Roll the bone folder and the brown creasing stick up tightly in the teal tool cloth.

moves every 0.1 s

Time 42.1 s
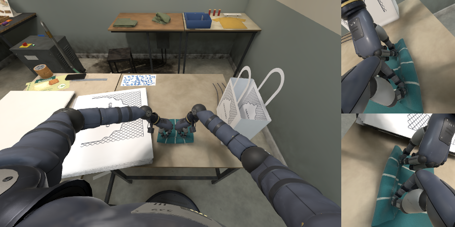C553 R521679341520596482406524523000t515539625i517551626m506545563r490543556l478542551e573609281 L496678341500598482402496482000t515468623i518454624m506455563r490457556l478458551e415592309

R501500499t502518493i502485493m500500501r500500501l500500501 L499500499t501487496i502512494m500500501r500500501l500501501
R503500499t501502498i500501499m500499505r500498503l501498503 L497500499t501498499i500494500m500501505r500501502l500500503
R504500499t500484499i497522501m500500506r500499505l501497505 L495501499t500510501i497476502m500503508r500502505l501502506
R505500499t500478500i496523500m500498508r500498507l501498504 L495500499t500514501i497472501m500502508r500502508l501502507
R505498499501499500500t500478500i497521499m500500507r500499506l500499503 L496498499501500500500t499514502i497475501m500500503r500501507
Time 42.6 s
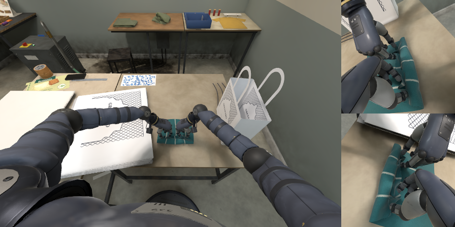C553 R523679341520596482406524523018t515524625i516571626m506543570r490541562l479539556e575609281 L494678340500598482402496482018t515477624i516431625m506458571r490460562l479460557e413592308

R505496498502499500500t500489500i499508499l500500502 L496496499502500500500i499489500m500500502l500501503
R504493498503499500500t500497500m500500502r500500502 L496493499503500500500t500502500m500499503r500500502
R503489499506499500500m500500501r500500502l501500502 L496489499506500500500
R504482505514498501500 L495484502512500500500r500500501
R504479512521496502500l501500502 L495481508517500500500
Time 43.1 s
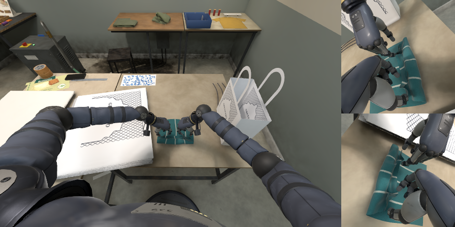C553 R525672342519598498405519523027t515518625i515576626m506543574r490541566l479539558e582610277 L492673342500600496402499481026t515481624i515424625m506456574r490460566l478461559e408588308

R505488524520497505500 L497486518518500499500e490488500
R505501535515498508500 L498495526515500499500e499495502
R505510543511499509500 L499504533511500500500
R504513545509499508500 L499509536508500500500
R504513541508499508500 L499511536507500500500
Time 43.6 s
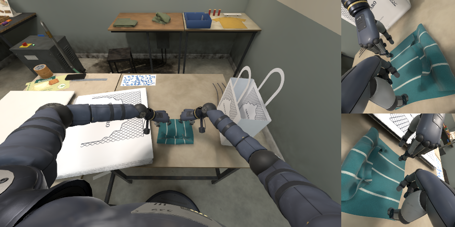C553 R527674363506597522403501522026t515518625i515576626m506543574r490541566l479539559e580609278 L491673358500598519402504482026t515481624i515424625m506456574r490460566l478461559e408586309

R504510535507499507500 L499511534507500500500
R502506520505500504500 L500509532506500500500
L499508528505500500500
L499505516504500500500
R501500499
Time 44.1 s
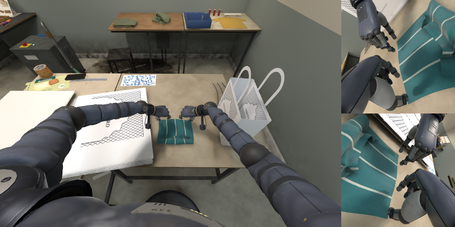C553 R527677371501596527403494522026t515518625i515576626m506543574r490541566l479539559e572606283 L490677371500596527402505482026t515481624i515424625m506456574r490460566l478461559e416591310

hold
hold
R500506501 L500505502
R500511501 L501510503
R499513501 L501514502
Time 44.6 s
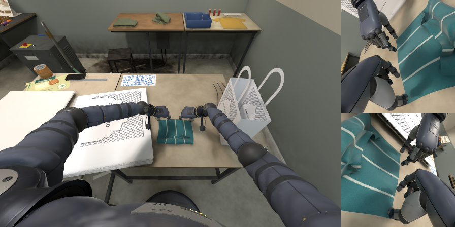C553 R528680371501596527403494522026t515518625i515576626m506543574r490541566l479539559e570606284 L491679372500596527402505482026t515481624i515424625m506456574r490460566l478461559e417592310

R499512501t500505500i500495500 L501513501500500499500t500496500i500504500
R498508500 L502507500t500495500i500505500
R498504498i500494500 L502503499i500505500
R497504499t501506500i500494500 L504503500t501496500i500505500
R497504500t502506500i500494500 L504502500t502496500i500505500
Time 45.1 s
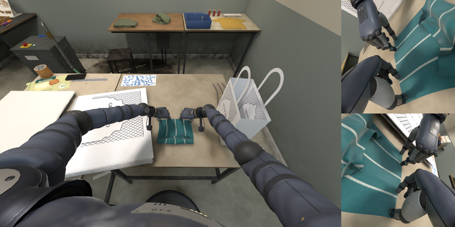C553 R527682372501596528403495522022t513519625i515568626m506543574r490541566l479539559e567606286 L492682373501596528402506482020t513479624i515430626m506456574r490460566l478461559e420595310

R496503500i500494500 L504502500t502495500i500506500
R496503499t502508500i500494500 L504502500t502495500i500506500
R496503499t503508500i501494500 L504502500t502495500i500506500
R496503499t503508500i501494500 L504502499t502494500i501506500
R496503499t503509500i501494500 L503502499t502494500i501506500
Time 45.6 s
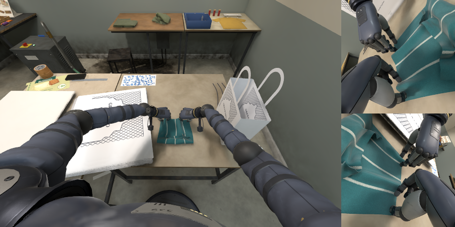C553 R525681371501596528403495522012t512525625i516560626m506544574r490541566l479539559e566606286 L493682373501596528402506482011t513474625i516439626m506456574r490460566l478461559e420595310

R496504498t503509499i500494500 L503502499t502494500i501506500e502498503
R496504498t503510499i500494500 L503502499t501494500i500506500
R496503499t503509499i500494499 L504503499t501493500i500506500
R496503499i501493499 L504502499t502493499i501506499
R496503499t503507500i501494499 L504502499t502492499i501507498
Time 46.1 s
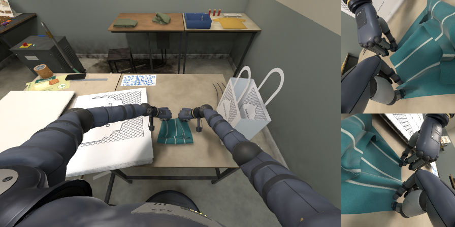C553 R524681371501596528403495522000t513534625i517550625m506544574r490541566l479539559e566606285 L495682372501596528402506482000t513468625i517448625m506456574r490460566l478461559e421594311

R496503498t502506500 L504502499t503492499i501506498
R496503498t502507499i500497499 L503502499t502495500i500503499
Rt502508500 L502501499t502494500i500502500
R499502499t503509499 Lt502493500
R500500499t503509499 L501499500t502492499
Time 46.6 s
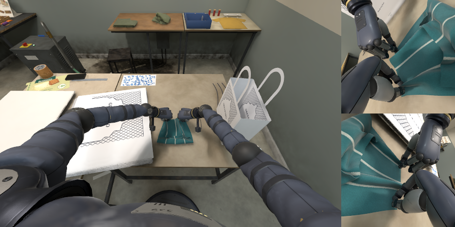C553 R523681371501596528403495522000t512538626i517548625m506544574r490541566l479539559e566606285 L496681372501596528402506482000t513464625i517449625m506456574r490460566l478461559e422594312

R500497499t503509498i500498499 L501496500t502491499
R499492497t504512496i502491497m500500499r500500498l500500499 L500491498i500501500
R500488495t504519493i503484493m500500497r500500497l500500498 L499487495t503488496i502508497m500500499r500500499
R500491496t505523491i504480491l501500497 L500490496t504481493i503517493m500500497r500500497l501500497
Rm500500497r500500497 L501496498t504477491i504521491
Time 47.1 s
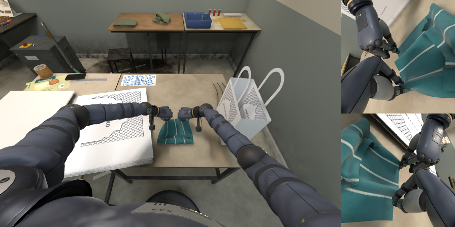C553 R522678369501596528403494522000t511540625i517547624m506544571r490541564l479539557e570608283 L496677370501596528402506482000t513462626i519451625m506456572r490460564l479461558e419591313

R500500500t503502499i499503501m500500497r500500497l500501498 Lt504474491i503520491m500500497r500500497
Ri500505501m500500499r500500499l500501500 Lt504474491m500500497r500500497l501499497
Rt503502499i500505501m500500502r500500502l500500502 Lm500500497
Rt503503499m500500504r500500503l500500503 Lm500500497r500500497
Rt502503499 Lm500500497r500500497l500500498
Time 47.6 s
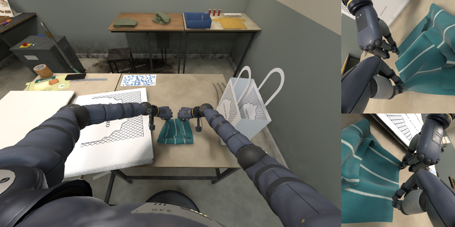C553 R522678369501596527403494522000t512538625i518549625m506544572r490540564l479539558e570608283 L496677370501596528402506482000t510461625i517451625m506456568r490460560l479460554e419591312

Rr500500502 Lm500500497l500500498
Rm500500501r500500501l500500501 Lm500500497r500499497l500500498
Rt502504499 Lm500500497l500499498
Lm500499498
Lr499499499
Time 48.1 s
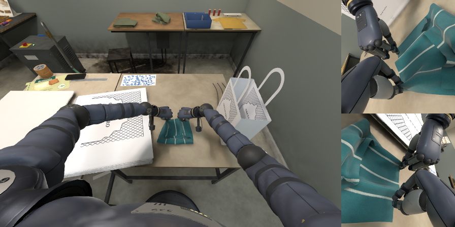C553 R522678369501596527403494522000t512538625i518549625m506544574r490540566l478539559e570608282 L496677370501596528402506482000t510461625i517451625m506456563r490459557l479459551e419591312

Lm500499499l500499500
Lr500498499
hold
hold
hold
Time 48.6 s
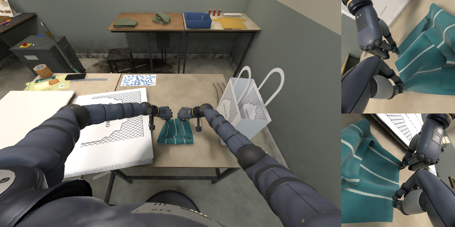C553 R522678369501596527403494522000t512538625i518549625m506544574r490540566l478539559e570608282 L496677370501596527402506482000t510461625i517451625m506455563r490457556l478458551e419591312

Lr499500500
hold
hold
hold
Rt502503499
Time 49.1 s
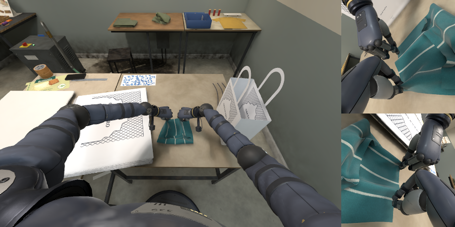C553 R522678369501596527403494522000t512538625i518549625m506544574r490540566l478539559e570608282 L496677370501596528402506482000t510461625i517451625m506455563r490457556l478458551e419591312

hold
hold
Rt502504499i500502500
Rm500500499r500500499
Rl501500499
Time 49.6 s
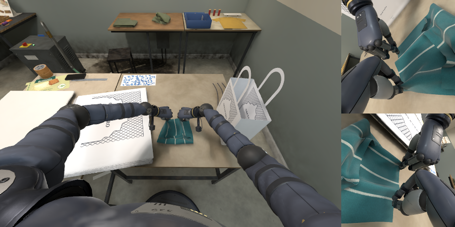C553 R522678369501596527403494522000t512538625i518548625m506544573r490540565l478539559e570608282 L496677370501596528402506482000t510461625i517451625m506455563r490457556l478458551e419591312

hold
hold
hold
hold
Ri500503501
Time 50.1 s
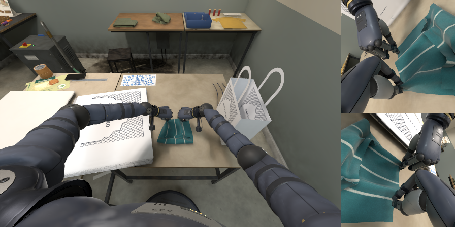C553 R522678369501596527403494522000t512538625i518548625m506544573r490540565l479539558e570608282 L496677370501596528402506482000t510461625i517451625m506455563r490457556l478458551e419591312

hold
hold
Rt502504499i501501500
Rt502505498m500500499r500500499l500500499
Rt502504499i500501500m500500498
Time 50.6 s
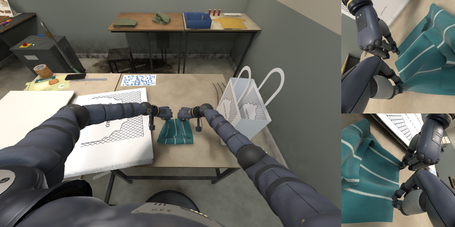C553 R522678369501596527403494522000t513539624i519549625m506544572r490540564l479539558e570608282 L496677370501596528402506482000t510461625i517451625m506455563r490457556l478458551e419591312

Rt501503499m500500499
Ri500502500
R502499501t501502499i500504501
R504499502499501498500i500505501m500500502r500500501l500500501
R506500502t501493500i498514501r500500502l500500502
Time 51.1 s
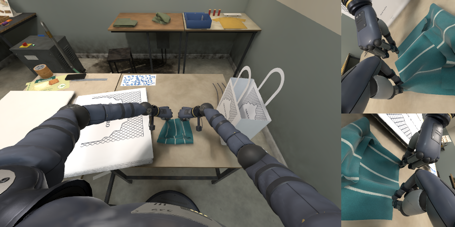C553 R523678369502596527403496523000t512538624i519549625m506544573r490540564l479539558e570608283 L496677370501596528402506482000t510461625i517451625m506455563r490457556l478458551e419591312

R505500502499500498500t502490500i499518502m500500502
R506500502499500497500t501492500i498511500
R505499503499500497500t501489500i498512499
R504500502t500486500i498513499
Rt501488500
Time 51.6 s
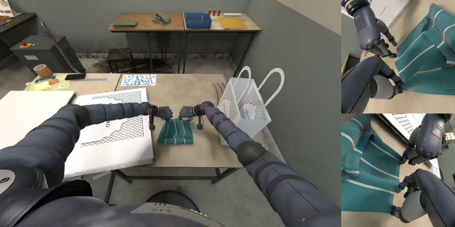C553 R526678370506597525403500523022t514521624i516572626m506544574r490540566l479539559e570606285 L496677370501596528402506482000t510461625i517451625m506455563r490457556l478458551e419591312

R500503500
R500507499t501498500
R500510499
R500510500t500503500i500499500
R499507500t500505500i500496500
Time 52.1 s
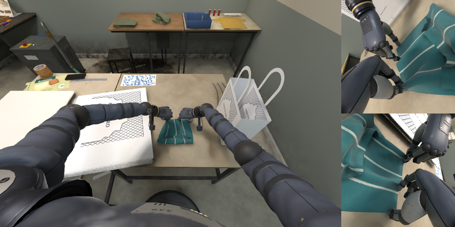C553 R526682370506597525403500523026t515519624i515576625m506544574r490540566l479539559e567606285 L496677370501596528402506482000t510461625i517451625m506455563r490457556l478458551e419591312

R498503500i499495500
R497502499t500504500i499495500
R498502500t501504500i500494500
R498502500i500494500
R497502499t501504500i501494500
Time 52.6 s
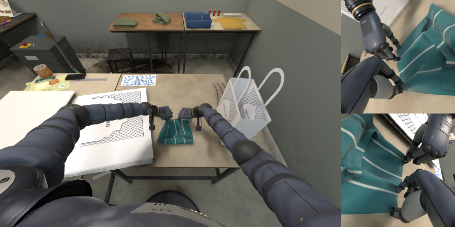C553 R525682371505597526403499523018t515523624i515570626m506543574r490540566l479539559e566605286 L496677370501596528402506482000t510461625i517451625m506455563r490457556l478458551e419591312

R497502499i500493499
R498502499t500504500i500493499
R498502499i500494500
R497502499t500504500
R496502499t501505500i501496500
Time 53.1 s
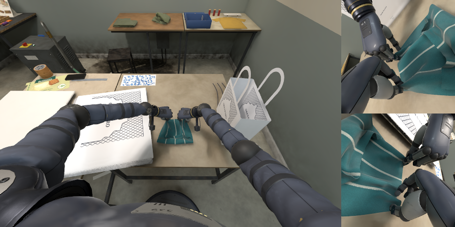C553 R523682371506597526403500523010t514527624i515560625m506543574r490540566l479539559e565605286 L496677370501596528402506482000t510461625i517451625m506455563r490457556l478458551e419591312

R497502499t501505500i501495500
R497502498t501505500
R497502498t500505500i500496500
R497502498t500505500i500496500
R497502499t500505500i500496500
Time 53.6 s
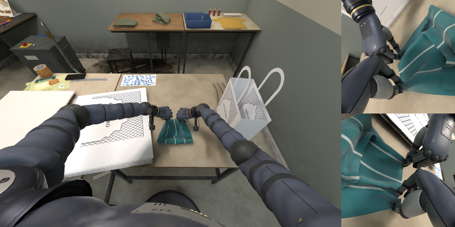C553 R521682371506596526403500523000t514534625i516554625m506544574r490540566l479539559e564605286 L496677370501596528402506482000t510461625i517451625m506455563r490457556l478458551e419591312

R498501499t501506500i501496500
Rt501505500i501496500
R500499499t501506500i501496499
R500497499t500507500i500495499
R500493498i500499499
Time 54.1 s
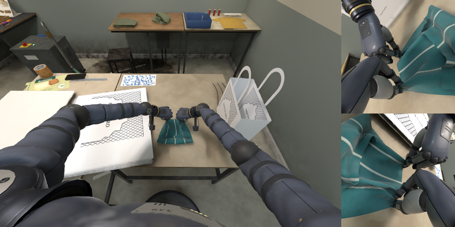C553 R521681370506597525403500523000t514537626i517551626m506544574r490540566l479539559e564606285 L496677370501596527402506482000t510461625i517451625m506455563r490457556l478458551e419591312

R501488497t501511496i501492497e516502496
R502489496t502517494i503484494m500500497r500500497l500500498e515501497
Rt503522491i504477490l501500497
Rm500500497r500500497
Ri502479490m500500497r500500497l501501497
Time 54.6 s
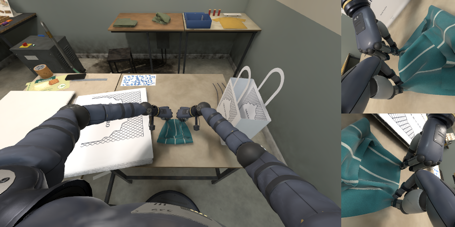C553 R521677369506597525403500523000t514538625i518551626m506544571r490540563l479539557e569606284 L496677370501596528402506482000t510461625i517451625m506455563r490457556l478458551e419591312

Rm500500497r500500497
R500499500m500500497l500500498 L500499499
R502492494502500502500m500500497r500500497l500500498 L500492494501500500500
R503483486505500505500m500500497l500500498 L500482487503500500500
R503477478506499505500m500500497r500501497l500501498 L499475479504500500500
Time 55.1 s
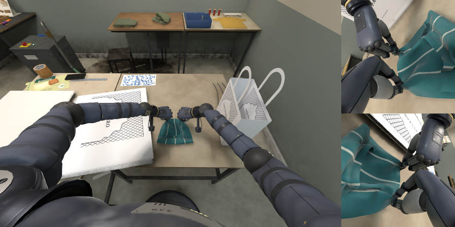C553 R522673365502596530403495523000t514538625i517551626m506544566r490540559l479540553e575609280 L496673366501595530402507483000t509460625i517451625m506455563r490457556l478458551e416588312

R500474473505499502500m500500497l500501498 L500473472503500500500
R499476467504500500500m500501498 L499476467503500500500
R498480464503500500500m500501498r499501499l500501499 L498480463504500500500
R499486459503500500500 L498485459504500500500
R499490456503500500500r500501499 L499490455503500500500
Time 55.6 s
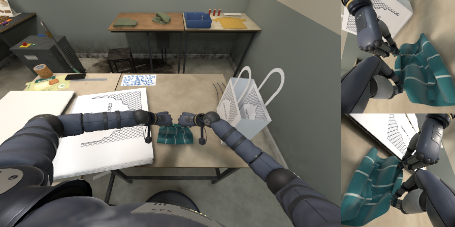C553 R522662347501593537403493522000t514538625i517551626m506545563r490542556l478542551e591614265 L495662347501593536402508483000t509460625i517451625m506455563r490457556l478458551e402590301

R499497454503500500500r500502499 L500497453503500500500
R498503455503500500500 L500503453504500500500
R498512458503500500500 L499512457504500500500
R499518462504500500500 L499519461504500500500
R499524467504500500500 L499524466504500500500
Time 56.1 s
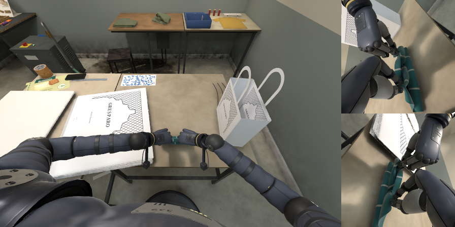C553 R521667325501590543403491522000t514538625i517551626m506545563r490543556l478542551e599619246 L495667325501590543402509483000t509460625i517451625m506455563r490457556l478458551e396600286

R499526472503500500500 L500526470504500500500
R499524478503500500500 L500525477503500500500
R500522485504500500500 L499523484503500500500
R500519491504499500500 L500519492504500500500
R500515495503499500500 L500516495504500500500e504509489
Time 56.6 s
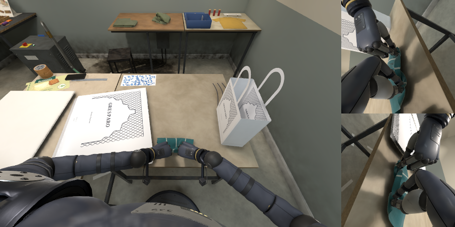C553 R521678316501587549403490520000t514538625i517551626m506545563r490543556l478542551e599622235 L495678316501587549402511484000t509460625i517451625m506455563r490457556l478458551e397610274

R501509498502500500500 L500509498
L500503499501500500500
hold
L500500500
Rt503523491
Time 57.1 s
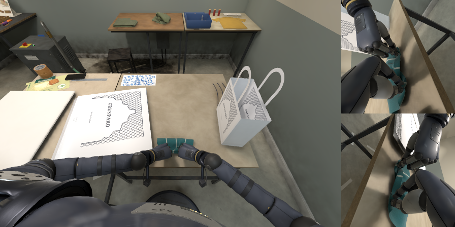C553 R521680316501587550403489521000t514538625i517551626m506545563r490543556l478542551e598622234 L495680316502587550402511484000t509460625i517451625m506455563r490457556l478458551e397611272

R501500500t502516494i502486494m500500502r500499501l500499501 L499500500t507484495i502512495m500500502r500500501l500500501
R502500500t501498498i499505500m500499506r500498504 L497500500t506503499i499493500m500501506r500500504
R504500499t500483499i497521500m500499510r500499506l501497506 L496500499t506518500i498477501m500503508r500501506l501503505
R504500499t500480499i496525499m500499509r500498508l501498507 L496500499t506522499i498473500m500501508r500502508l501502506
R504498499498500500500t500482500m500500506 L496498499498500500500t503520500m500500506
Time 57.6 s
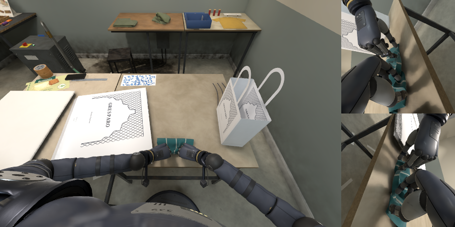C553 R522680316501587549403489521020t515522624i515571625m506543573r490541563l479539557e599622234 L493680315501587550402511484019t515477625i515428626m506457572r490459563l479461557e396610272

R504496500495500500500t500492500i499509500 L495496500495500500500t501509499i500492499r500502503l500500504
R505493501491500500500t500498500r500500502l500500501 L495493502491500500500t500502500i500499500r500500502l500500502
R504490502488500500500l500500501 L496490502488500500500r500500501
R504483504488502501500t500492500i500508500 L497483504488499500500t499508500i500492500
R503477506490504503500t500490500i500509500 L497477506489496499500t500510500i500490500
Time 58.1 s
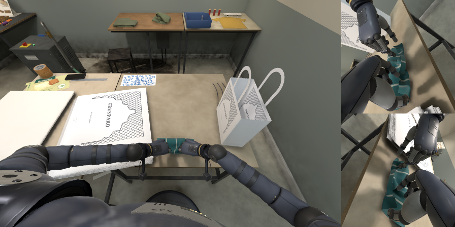C553 R524674316501594534403492524032t515514624i515580626m506544574r490540566l478539560e602619240 L491674316501594534402508481032t515485624i515420625m506456574r490460566l478461559e394603280

R501479508490511506500 L499480509490489495500i500492500
R499488511489519509500 L502488511489482491500t500504500
R497495512489523511500 L503495512488478490500
R498499512490524511500 L503498512489476490500
R498500511490524511500 L503500512490476489500
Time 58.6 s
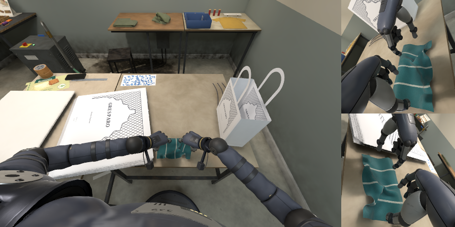C553 R523669321492598516421484559041t515508624i515585626m506544574r490540566l478539560e597622239 L492669321508598515417516446041t515492624i515415625m506456574r490460566l478461559e394604278

R498500511490524511500 L503501512490476489500
R497500511490523510500 L504500511489476490500
R498501511490523510500 L503501511489476490500
R498501511490524511500 L503501512490476490500e511516486
R498501510490524511500 L503501511490476490500e513516487
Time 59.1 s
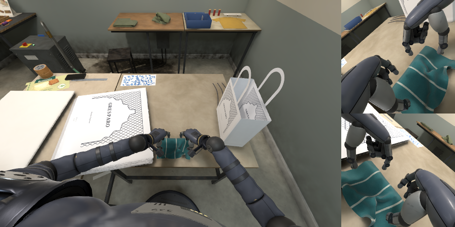C553 R522670327476597504457486589041t515508624i515585626m506544574r490540566l478539560e585628234 L494670327524597503453514413041t515492624i515415625m506456574r490460566l478461559e399612270

R497501510490524510500 L503501511490476490500
R498502510490524510500e476506497 L503501511490476490500
R498501510491524511500e486503501 L503501510490476490500
R498501510491523510500e492501504 L503501510490477490500
R499501507493516507500e495501504 L502501507493484493500
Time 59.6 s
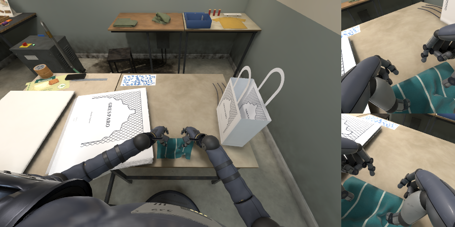C553 R520670332459591501500499600041t515508624i515585626m506544574r490540566l478539560e574631234 L497670332542591499495501400041t515492624i515415625m506456574r490460566l478461559e407621263

R500500503497507503500e498500502
hold
L501500499500500500500
hold
R499505500e505499502 L501505500
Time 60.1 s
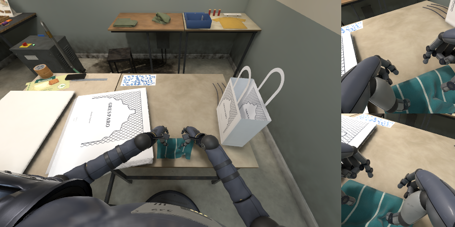C553 R520670332457590501503500600041t515508624i515585626m506544574r490540566l478539560e574631234 L497670333543590499498500400041t515492624i515415625m506456574r490460566l478461559e409622262

R499511500e510497505 L500511500
R500515501e509497505 L501515500
R500516501 L501516501
R500516500501499500500 L501516501
R499515500 L500515500
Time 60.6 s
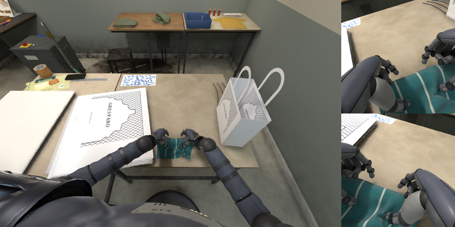C553 R519678332458591501502500600041t515508624i515585626m506544574r490540566l478539560e576631236 L497679333543590499498500400041t515492624i515415625m506456574r490460566l478461559e411623261

R500510500 L500510500
R500504500 L500504500
hold
Rt500503500i500498500 Lt500497500i500503500
Rt500512500i500490500 Lt500488500i500511500
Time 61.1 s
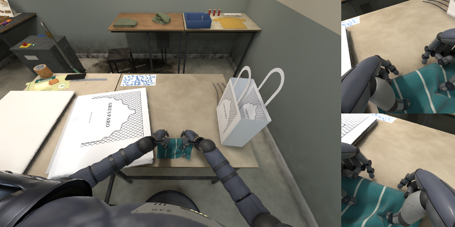C553 R519680333458591501502499600039t515509624i515584626m506544574r490540566l478539560e576631236 L497680333543590499498500400039t515490624i515417625m506456574r490460566l478461559e412624260

R500500500t500513500i500489500 L500500500t500488500i500512500
Rt500511500i500489500 Lt500489500i500512500
Rt500509500i500487500 Lt500491500i500512500
Rt500508500i500487500 Lt500491500i500512500
Rt500509500i500493500 Lt500490500i500506500
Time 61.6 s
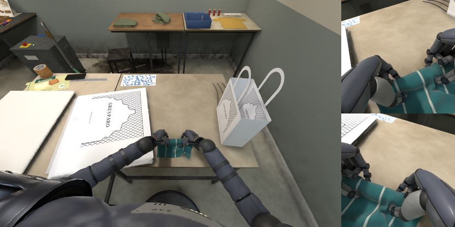C553 R519680333458591501502499600014t515526625i515565626m506544574r490540566l478539560e576631236 L497680333543590499498500400013t515474625i515436626m507456574r490460566l478461559e412624260

Rt501500500i501496499 Lt500500499
Rt501505499i502492498m500500499r500500499l501500499 Lt500495498i501508498m500500499r500500499l501500499
Rt501509497i502486496m500500497r500500497l501500497 Lt501491498i502513497m500500497r500500497l501500497
Rt501511497 Lt501490498i502512497
Rt500510498i501489497m500500497r500500497l501500497 Lm500500497r500500497
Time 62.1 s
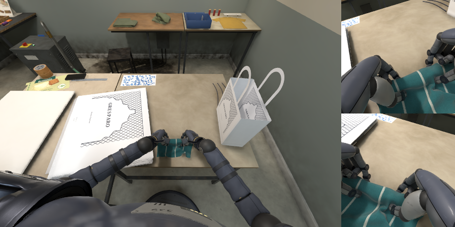C553 R519680333458591501502499600012t515526624i515562625m507544572r490540563l479539557e576631236 L497680333543590499498500400010t515473624i516439625m507456571r490460563l479461557e412624260

Rt501511498i502489497m500500497r500500497l501500497 Lt501489498i502511497m500500497r500500497l501500498
Rm500500497 Lm500500497l501499498
R500501500t500510498i501491498m500500497r500500497l500500498 L500501500t501488497m500500497r500500497l500500498
Rt500509498m500500497r500500497l500500498 Li501511497m500500497r500499497l500500498
Rt500507498i501493498m500500497l500501498 Lt501488497m500500497l500500498
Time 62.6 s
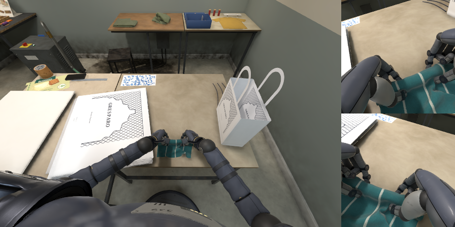C553 R519680333458591501502499600012t515526625i515562626m507544567r490540559l479539553e576631236 L497680333543590499498500400010t516473624i516439626m507456567r490459559l479460554e412624260

Rt500507499m500500497r500501498 Lm500500497r500499497l500499498
Rt500506499i501493498m500500499r499502500l500501500 L499501500t500491498i501509497m500500497l500499498
Rm500500501l500501501 Lt500493499i501507498m500499498r500499499l500499499
R501501500r500501501 L500502500t499494499i501506498m500500501r500499501l500500501
R501502500r500500501l500500501 Lt499493499i501507498m500500502
